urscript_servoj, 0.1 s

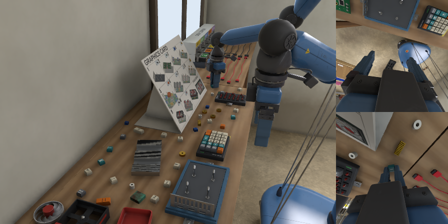R joints 7 22 53 0 -75 -44, 544 -270 16, 0 0 -100, 61 -79 0, 17. L joints 40 4 112 0 -115 -40, 361 447 200, 0 0 -100, 0 -100 0, 94. Torso joints 817. Base. Camera 427 1083 564, 23 -85 -47, -97 -26 0
servoj([0.1170, 0.3801, 0.9277, -0.0003, -1.3039, -0.7695]) # right
rq_move(208) # right
servoj([0.6897, 0.0655, 1.9462, -0.0001, -2.0108, -0.6898]) # left
rq_move(0) # left
set_torso([0.817])
set_base([0.000, 0.000, 0.0000])

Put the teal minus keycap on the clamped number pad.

servoj([0.1147, 0.3664, 0.9782, -0.0004, -1.3408, -0.7673]) # right
rq_move(221) # right
set_base([0.000, 0.000, 0.0002])
